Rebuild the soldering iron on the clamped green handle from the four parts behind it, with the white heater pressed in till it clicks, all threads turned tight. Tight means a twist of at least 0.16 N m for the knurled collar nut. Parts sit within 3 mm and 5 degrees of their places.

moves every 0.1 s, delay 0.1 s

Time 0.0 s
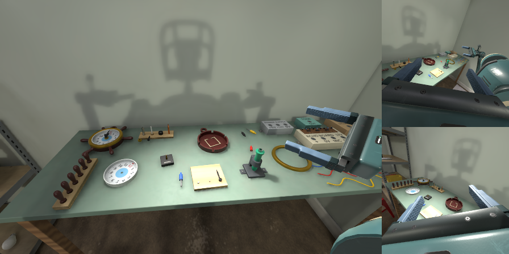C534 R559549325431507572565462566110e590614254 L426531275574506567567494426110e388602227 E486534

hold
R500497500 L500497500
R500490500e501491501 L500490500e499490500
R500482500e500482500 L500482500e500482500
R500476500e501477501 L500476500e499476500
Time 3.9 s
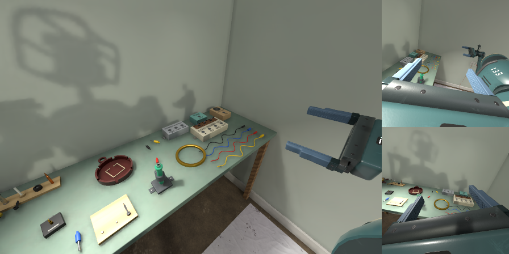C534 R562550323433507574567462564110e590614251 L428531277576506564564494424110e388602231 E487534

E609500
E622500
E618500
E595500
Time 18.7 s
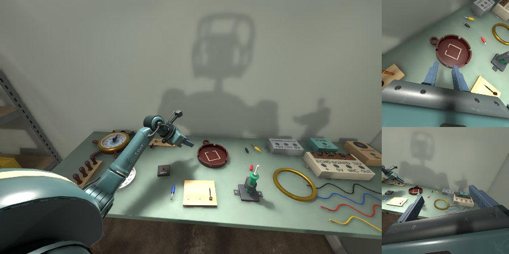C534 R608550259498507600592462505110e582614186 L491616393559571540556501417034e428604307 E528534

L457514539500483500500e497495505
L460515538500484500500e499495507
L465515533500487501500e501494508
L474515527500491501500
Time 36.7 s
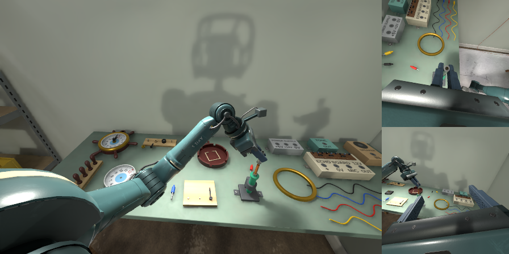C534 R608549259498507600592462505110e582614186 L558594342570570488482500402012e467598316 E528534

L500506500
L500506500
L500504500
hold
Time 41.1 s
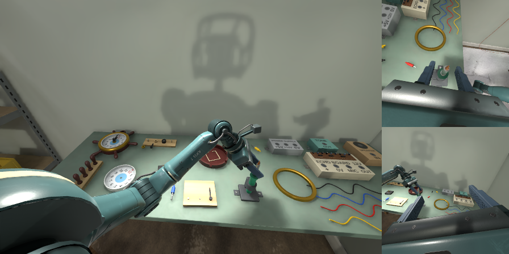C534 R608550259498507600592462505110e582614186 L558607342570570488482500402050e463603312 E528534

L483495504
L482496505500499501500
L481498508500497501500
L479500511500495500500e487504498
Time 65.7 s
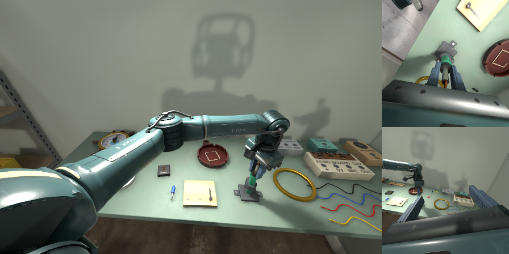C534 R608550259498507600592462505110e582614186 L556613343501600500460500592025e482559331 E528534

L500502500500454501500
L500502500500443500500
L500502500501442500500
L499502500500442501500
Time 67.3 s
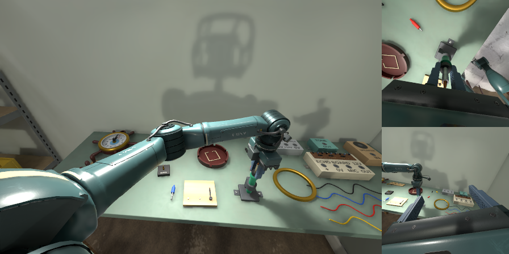C533 R608550259498507600592462505110e582614186 L556613343501600501525501403025e483566329 E528534

L499502500500442500500
L499502500500442500500
L500502500500441500500
L500502500500441500500
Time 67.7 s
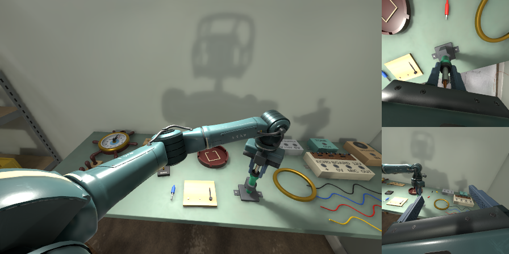C534 R608550259498507600592462505110e582614186 L556613343501600501588500453025e483570327 E528534

L500502500500441500500
L500502500500441500500e503511494
L500502500500442500500
L500502500500441500500
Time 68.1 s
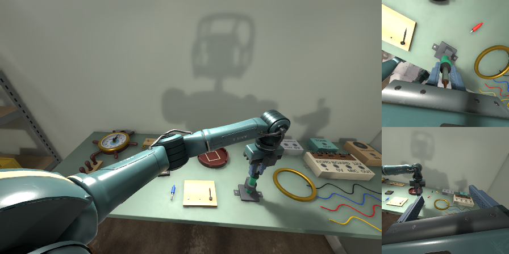C533 R608550259498507600592462505110e582614186 L556613343500600501594499533025e484573326 E528534

L500502500500445500500
L500502500500465500500
L500502500500485500500
hold
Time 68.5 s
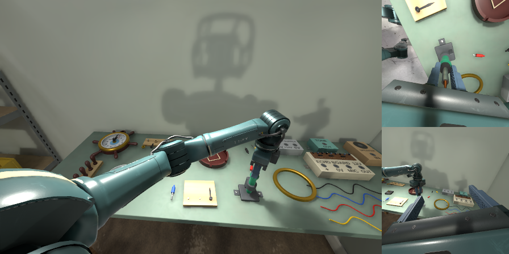C534 R608550259498507600592462505110e582614186 L556613343500600501550499587025e485576324 E528534

hold
L500500500
L500498500
hold
L500498500
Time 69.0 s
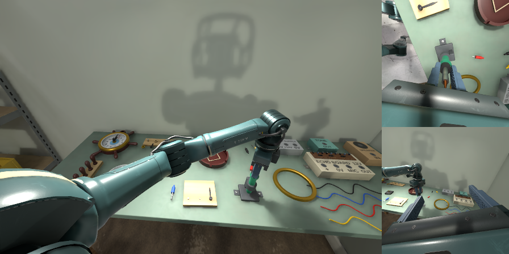C534 R608550259498507600592462505110e582614186 L556612343500600501548499588025e485575324 E528534

hold
hold
L502500500
hold
L502500500
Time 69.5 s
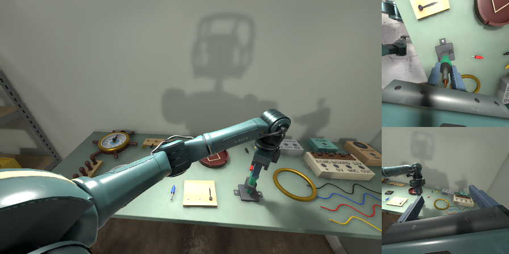C534 R608550259498507600592462505110e582614186 L556612343500600501548500588025e486575323 E528534

hold
L501501500
L500503500500504499500
L500503500500523499500
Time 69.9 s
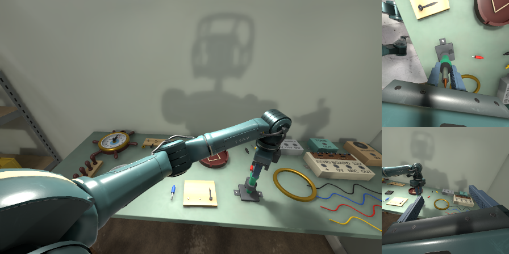C534 R608550259498507600592462505110e582614186 L556612343500600501548499588025e486575323 E528534

L500502500500544500500
L500501500500555500500e498494504
L500501500499557500500
L500501500500557500500
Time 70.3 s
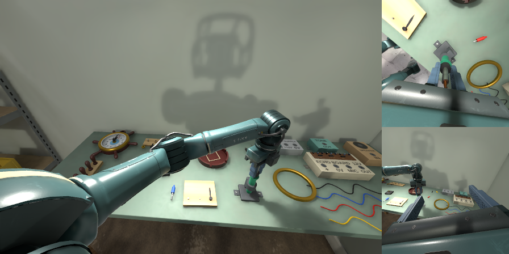C534 R608550259498506600592462505110e582614186 L556613343500600501590499543025e485574325 E528534

L500501500500557500500
L500501500500557500500
L500501500500557500500
L500501500500556501500
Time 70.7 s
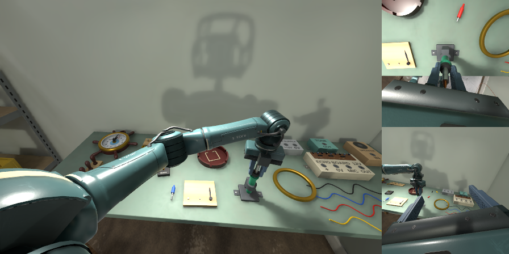C534 R608550259498507600592462505110e582614186 L556613343501600501593500462025e483570327 E528534

L500501500500556501500e499495502
L500501500500557500500
L499501500500557500500
L499501500500557501500
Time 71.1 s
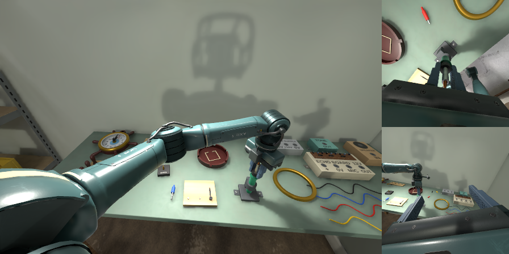C534 R608550259498507600593462505110e582614186 L556613343501600501526501403025e482566329 E528534

L499501500500557501500
L500501500500557501500
L499501500500557501500
L499502500500557501500e500499500
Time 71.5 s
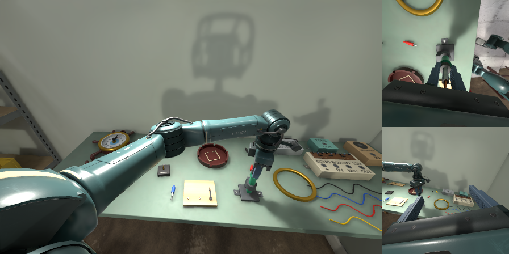C534 R608549259498507600592462505110e582614186 L556613343501600501446501416025e482563330 E528534

L499502500500557501500
L499502500500557501500
L499502500500557501500
L499502500500557501500
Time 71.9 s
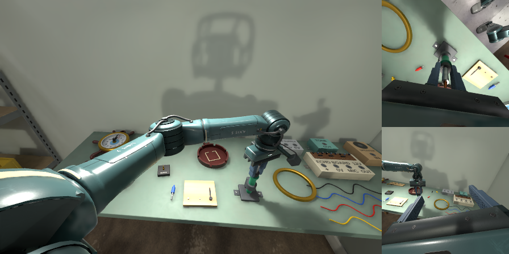C534 R608550259498506600592462505110e582614186 L556613343501600501402501482025e482562330 E528534

L499502500500557501500
L499502500500557501500
L500502500500557501500
L500502500500557501500
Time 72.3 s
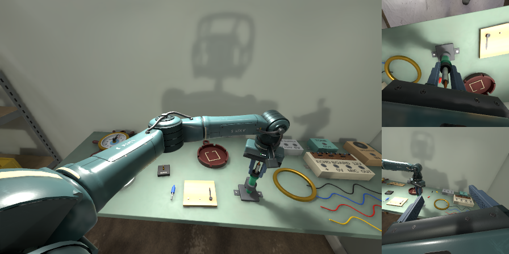C534 R608550259498506600592462505110e582614186 L556613343501600500420500560025e482560331 E528534

L500502500500553501500
L500502500500534501500
L500502500500513501500
hold
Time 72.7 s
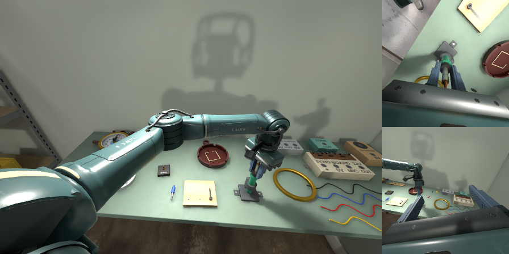C533 R608550259498506600592462505110e582614186 L556613343501600500460500592025e482558331 E528534

hold
L500502500500497500511
L500502500500490500500
L500501500500471501500
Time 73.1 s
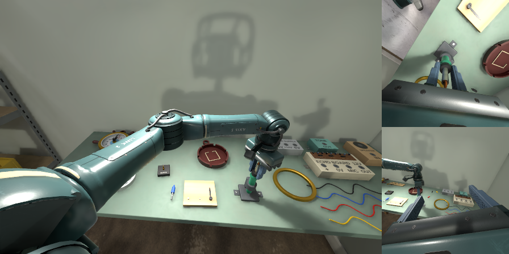C534 R608550259498507600592462505110e582614186 L556613343501600500457500590032e482558331 E528534

L500499500500454501500e501506498
L500499500501445500500
L500500500501443500500
L500500500500443500500
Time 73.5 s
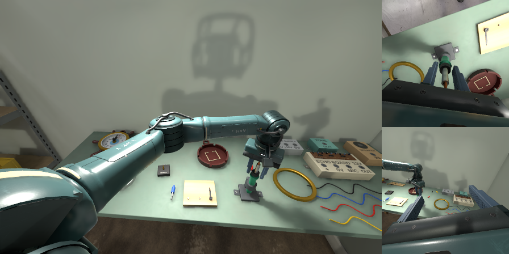C534 R608549259498507600592462505110e582614186 L556613343500600501407500536036e482561330 E528534

L500500500500443500500
L500500500500443500500
L500500500500443500500
L500500500501443500500
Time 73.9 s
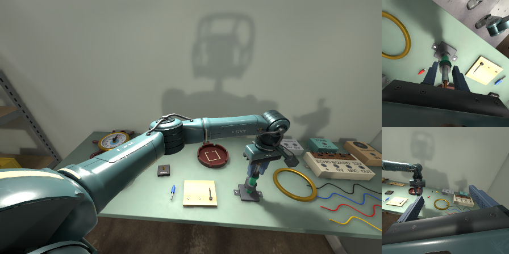C534 R608549259498507600592462505110e582614186 L556613343500600500410500456036e482562330 E528534

L500500500501443500500e501507498
L501500500500443500500
L500500500500443500500
L500500500500443500500
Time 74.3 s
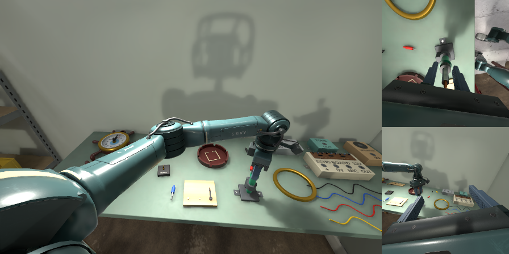C534 R608550259498507600592462505110e582614186 L556613343500600500472500404036e483565329 E528534

L500500500501443500500
L500500500501443500500e501508497
L500500500500443500500
L500500500500443500500
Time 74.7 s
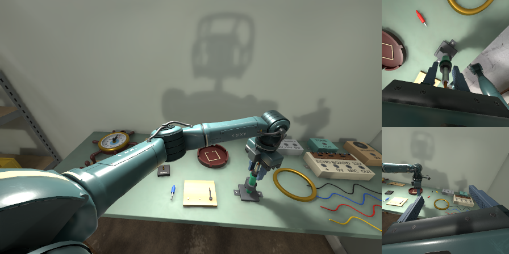C534 R608550259498507600592462505110e582614186 L556613343500600501543501410036e483567328 E528534

L500500500500443500500
L500501500500443500500
L500500500500443500500e502510495
L500500500501443500500
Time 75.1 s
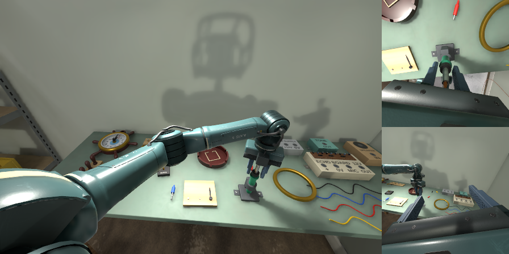C534 R608550259498507600592462505110e582614186 L556613343500600500596500471036e483569327 E528534

L500500499501443500500
L501500500500443500500
L500500500500446500500
L500500500500466500500
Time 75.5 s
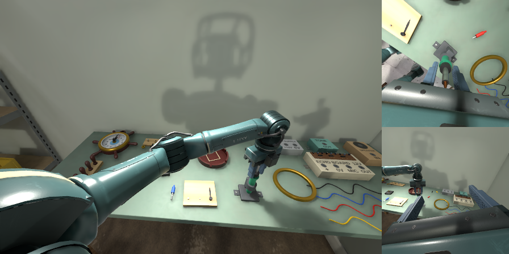C534 R608550259498507600592462505110e582614186 L556613343500600500586499551036e484573325 E528534

L500500500500487500500
hold
hold
L500500500500504500465
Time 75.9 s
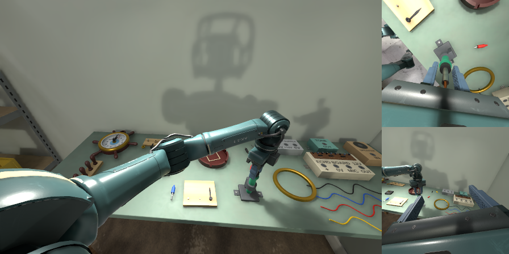C534 R608550259498507600592462505110e582614186 L556613343500600501574499567036e485574324 E528534

L500500500500510500500
L500500500500528500500
L500500500500546500500
L500500500500555500500
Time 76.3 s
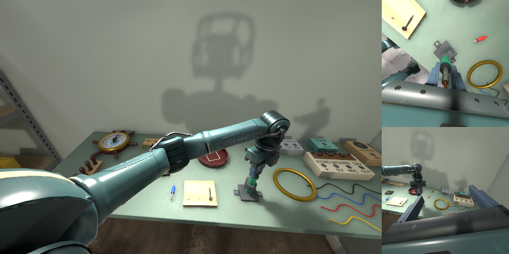C534 R608550259498507600592462505110e582614186 L556613343500600501590499544025e484573325 E528534

L500500500500557500500
L500500500500558500500e499495503
L500500500500558500500
L500500500500557500500
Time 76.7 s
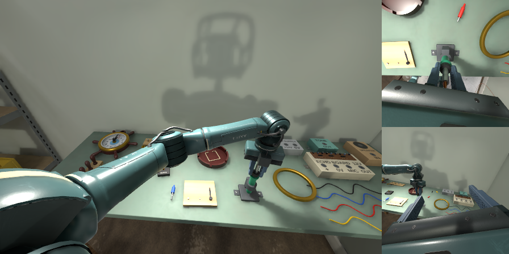C534 R608550259498507600593462505110e582614186 L556613343500600501589500454025e483570327 E528534

L500501500500557500500
L500501500500558500500
L500501500500558501500
L500501500500557501500
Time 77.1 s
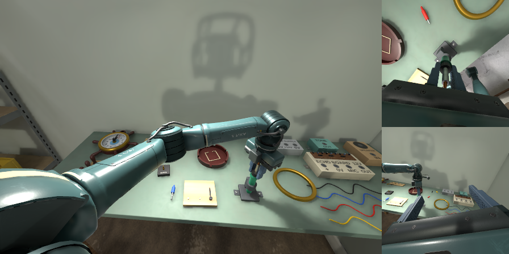C534 R608550259498507600592462505110e582614186 L556613343500600501526501403025e483566329 E528534

L500501500500557500500
L500501500500557500500
L500501500500558500500e500498501
L500501500500558500500
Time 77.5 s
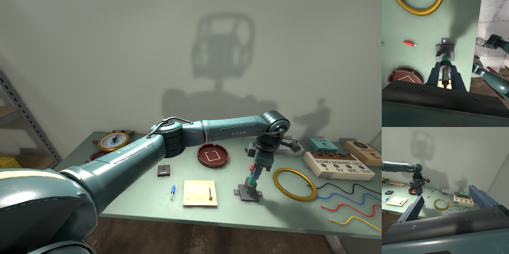C534 R608550259498507600592462505110e582614186 L556613343500600501446501416025e482564330 E528534

L500501500500557500500
L500501500500557500500
L500501500500557501500
L499501500500558501500
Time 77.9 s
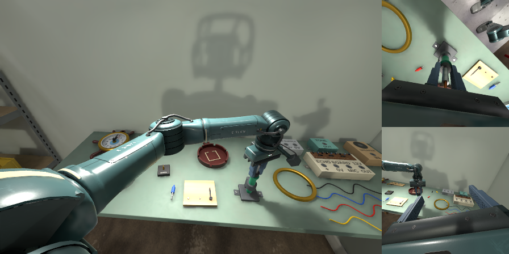C534 R608549259498507600592462505110e582614186 L556613343500600501401501483025e482561330 E528534

L499501500499558500500
L499501500499557501500
L500501500500557501500
L500501500500557500500
